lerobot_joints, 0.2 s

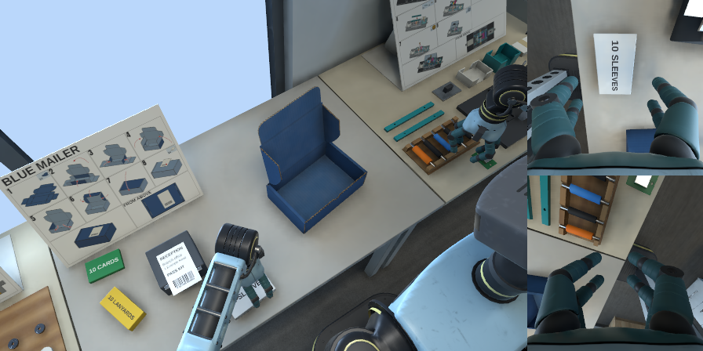R joints 112 97 -96 136 -80 102 20, 313 -338 942, 1 1 -100, -94 -35 -1, 34, tips 19 -25 131, 19 25 131, -19 25 131, -19 -25 131. L joints 95 86 -94 134 -89 91 53, 341 301 875, -1 0 -100, 100 8 -1, 98, tips 18 57 131, 19 -57 131, -19 -58 131, -19 57 131. Torso joints 604. Base. Camera 77 353 1752, 48 -22 -85, -51 -86 -6
{"right_j1.pos": 112.3, "right_j2.pos": 96.6, "right_j3.pos": -95.7, "right_j4.pos": 136.2, "right_j5.pos": -79.8, "right_j6.pos": 102.4, "right_j7.pos": 20.3, "right_grip.pos": 31, "right_thumb_x.pos": 18.5, "right_thumb_y.pos": -25.4, "right_thumb_z.pos": 131.2, "right_index_x.pos": 18.6, "right_index_y.pos": 25.3, "right_index_z.pos": 131.4, "right_middle_x.pos": -18.6, "right_middle_y.pos": 25.4, "right_middle_z.pos": 130.8, "right_ring_x.pos": -18.6, "right_ring_y.pos": -24.7, "right_ring_z.pos": 130.9, "left_j1.pos": 94.9, "left_j2.pos": 86.1, "left_j3.pos": -94.2, "left_j4.pos": 134.2, "left_j5.pos": -89.1, "left_j6.pos": 90.7, "left_j7.pos": 52.5, "left_grip.pos": 88, "left_thumb_x.pos": 18.5, "left_thumb_y.pos": 57.2, "left_thumb_z.pos": 131.1, "left_index_x.pos": 18.6, "left_index_y.pos": -57.4, "left_index_z.pos": 131.2, "left_middle_x.pos": -18.6, "left_middle_y.pos": -57.6, "left_middle_z.pos": 131.3, "left_ring_x.pos": -18.6, "left_ring_y.pos": 57.3, "left_ring_z.pos": 130.9, "t1.pos": 604.1, "forward.pos": 0.0, "left.pos": 0.0, "turn_left.pos": 0.0}

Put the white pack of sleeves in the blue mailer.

{"right_j1.pos": 112.3, "right_j2.pos": 96.6, "right_j3.pos": -95.7, "right_j4.pos": 136.2, "right_j5.pos": -79.8, "right_j6.pos": 102.4, "right_j7.pos": 20.3, "right_grip.pos": 31, "right_thumb_x.pos": 18.5, "right_thumb_y.pos": -25.8, "right_thumb_z.pos": 131.0, "right_index_x.pos": 18.6, "right_index_y.pos": 25.8, "right_index_z.pos": 131.4, "right_middle_x.pos": -18.6, "right_middle_y.pos": 25.4, "right_middle_z.pos": 130.7, "right_ring_x.pos": -18.6, "right_ring_y.pos": -24.2, "right_ring_z.pos": 130.9, "left_j1.pos": 90.4, "left_j2.pos": 86.1, "left_j3.pos": -97.4, "left_j4.pos": 134.4, "left_j5.pos": -94.8, "left_j6.pos": 85.3, "left_j7.pos": 52.9, "left_grip.pos": 81, "left_thumb_x.pos": 18.5, "left_thumb_y.pos": 52.2, "left_thumb_z.pos": 131.1, "left_index_x.pos": 18.6, "left_index_y.pos": -52.4, "left_index_z.pos": 131.2, "left_middle_x.pos": -18.6, "left_middle_y.pos": -53.6, "left_middle_z.pos": 131.3, "left_ring_x.pos": -18.6, "left_ring_y.pos": 51.3, "left_ring_z.pos": 130.9, "t1.pos": 604.1, "forward.pos": 0.2, "left.pos": 0.1, "turn_left.pos": 0.0}
